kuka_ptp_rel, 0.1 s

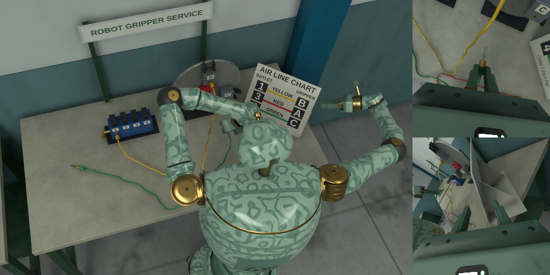R joints 77 67 -86 64 -42 83 -92, 541 -379 179, 30 88 -36, 73 -45 -50, 50. L joints 119 13 -107 117 125 -109 160, 406 65 213, 29 28 -92, 42 -90 -14, 14. Torso joints 327. Base. Camera -507 252 1647, 52 -6 -85, -7 -100 3

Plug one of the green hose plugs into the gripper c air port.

R: PTP_REL {A1 1.28, A2 0.30, A3 -1.18, A4 0.45, A5 0.47, A6 -0.17, A7 0.22}
L: PTP_REL {A1 -2.98, A2 -0.70, A3 2.18, A4 -5.44, A5 -2.23, A6 -0.52, A7 -5.32}
L: GRIP(0.0)
SET_torso({t1 -3.4})
